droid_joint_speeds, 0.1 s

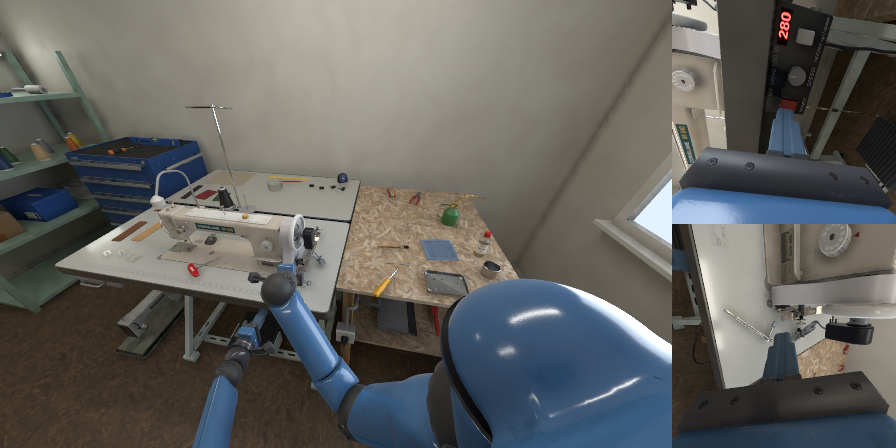R joints -12 17 117 -32 -92 120, 613 -219 878, 66 -40 -64, 55 -33 77, 0. L joints -21 21 53 109 -24 -24, 671 -102 692, 72 -68 -12, -9 9 -99, 0. Torso joints 502. Camera 104 -50 1446, 68 -46 -57, -56 -83 0

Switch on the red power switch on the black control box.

[0.01, 0.00, -0.01, 0.00, 0.00, 0.00, 1.00, 0.10, -0.32, 0.47, -0.39, -0.07, 0.40, 1.00, 0.001]
